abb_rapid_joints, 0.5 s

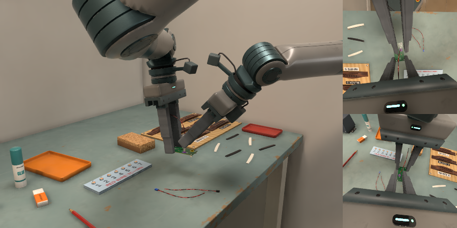R joints 44 -16 -91 71 13 -59 54, 503 371 895, 45 48 -75, 71 -71 -2, 18. L joints 36 49 -50 86 67 -87 -108, 540 395 868, -14 -10 -99, -71 71 2, 33. Torso joints 902. Camera -168 605 1167, 92 -27 -28, -28 -96 -1
T_ROB_R: MoveAbsJ [44.4,-16.0,-90.6,71.4,13.3,-58.8,53.5], vmax, fine, tool0;
T_ROB_R: g_MoveTo 17.8;
T_ROB_L: MoveAbsJ [36.1,48.9,-50.4,86.3,66.6,-86.9,-108.4], vmax, fine, tool0;
T_ROB_L: g_MoveTo 33.0;
Set_torso [901.7];

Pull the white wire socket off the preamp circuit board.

T_ROB_R: MoveAbsJ [45.3,-16.6,-92.0,69.7,13.9,-57.1,54.6], vmax, fine, tool0;
T_ROB_L: MoveAbsJ [36.0,49.0,-50.4,87.0,66.8,-87.2,-107.9], vmax, fine, tool0;
T_ROB_L: g_MoveTo 22.5;
